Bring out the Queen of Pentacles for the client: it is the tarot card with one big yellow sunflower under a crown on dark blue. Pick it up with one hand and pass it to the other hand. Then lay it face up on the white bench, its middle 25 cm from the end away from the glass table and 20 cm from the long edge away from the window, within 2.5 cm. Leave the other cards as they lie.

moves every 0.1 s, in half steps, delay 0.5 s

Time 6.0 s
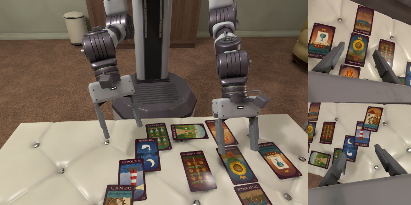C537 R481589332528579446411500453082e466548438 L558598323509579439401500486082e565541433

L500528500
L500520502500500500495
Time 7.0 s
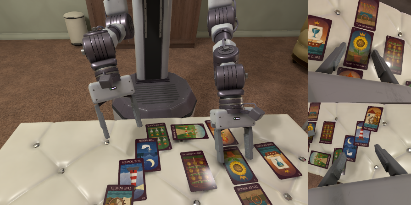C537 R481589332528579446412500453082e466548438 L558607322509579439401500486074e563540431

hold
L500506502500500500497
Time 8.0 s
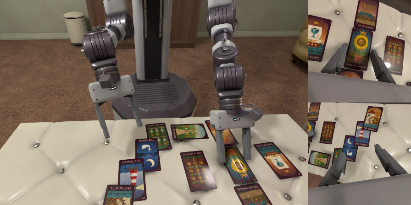C537 R482589332529579446412500452082e466548438 L558607323508579439401500487065e563540431

R526496511500460498500 L461474523500540500500
R524496510500460498500 L461476523500540500500
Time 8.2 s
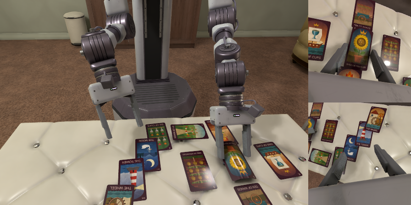C537 R484589332535579450418500442079e467547435 L555601324502579438400500497065e565541434

R524494510500460500500 L461480523500540500500
R522494512502460500500e492470442 L459482523500540500500
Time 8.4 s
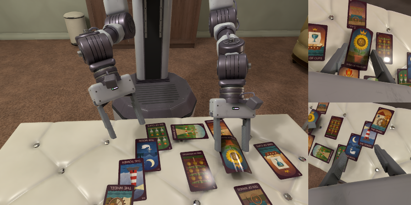C537 R485589333540579453424499435079e466546431 L553598325497579438400500506065e567542436

R524496512502460500500e490468444 L461482523500540500500
R524494512500458500500e483468444 L461482525500540502500
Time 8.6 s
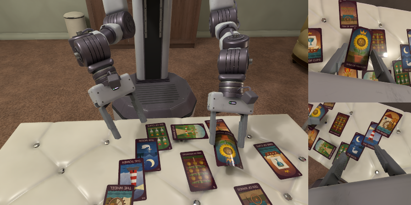C537 R488589334546579459433500425079e467544427 L549596327489579439402500519065e568543437

R521496514500460500500 L461484525501538502500
R519494513500460500500 L460486527502540500500
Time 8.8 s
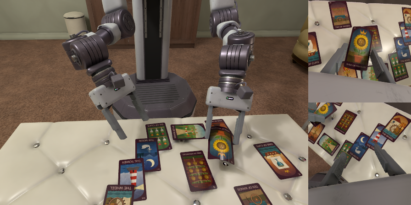C537 R490588335551579465444500417079e466541421 L545594330481579441405501532065e569542437

R519494513500460500500 L461488525500540500500
R519494513500460500500 L463488526500540500500
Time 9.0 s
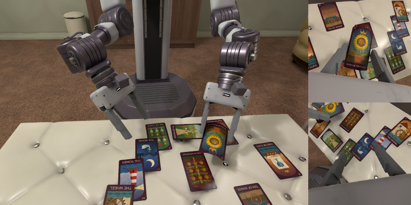C537 R493588336555579473456500410079e466538416 L541592332473579444410501544065e569542436

R519494513500460500500 L462488527502538500500
R517494513500460500500 L463486526500538500500
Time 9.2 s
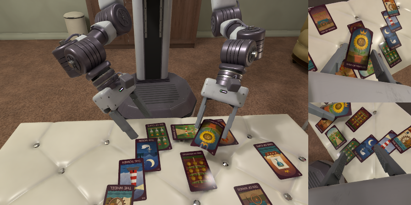C537 R495588337558579480469499405079e464535411 L537591334466579448417500556065e570541435

R517494515500460500500 L462490527500540500500
R517494515502460500500 L464490528500540502500
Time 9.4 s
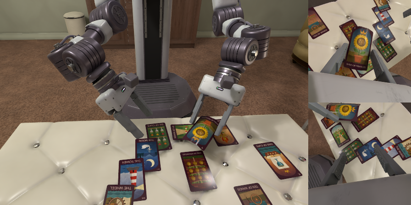C537 R497588338560579489482499402079e461532406 L534590337460579454425501566065e571539432

R515494512500464500500 L467490525502536500500
R517494513500468500500 L471492526502532500500
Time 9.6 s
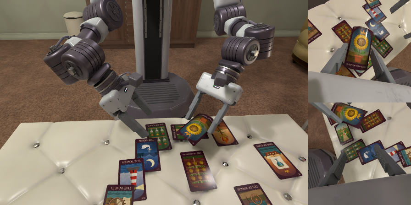C537 R499587339561579497496500400079e458529402 L530589339454579459434501575065e571538429

R531502516500480500500 L476492521500526500500
R546506520 L483494516500520500500
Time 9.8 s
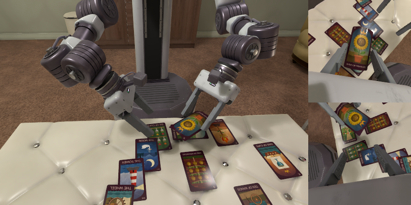C537 R501587340561579505509500400079e456524397 L526588342449579466445501584065e571536426

R552510522e539520518
R545508518498500500496
